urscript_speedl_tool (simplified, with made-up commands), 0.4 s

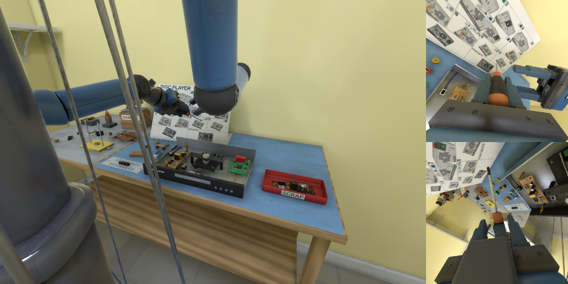R -72 213 785, -77 61 18, 33 62 -72, 46. L -121 225 773, 50 53 68, 80 -58 -14, 29. Base. Camera 436, 0 43 90, 100 -1 0

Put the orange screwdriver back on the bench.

right: speedl(in_tool([0.000, 0.000, 0.000, 0.00, 0.00, 0.00]), a=5)
right: rq_move(130)
left: speedl(in_tool([0.000, -0.001, 0.004, 0.00, 0.00, 0.00]), a=5)
left: rq_move(255)
set_base([0.000, 0.000, 0.000])
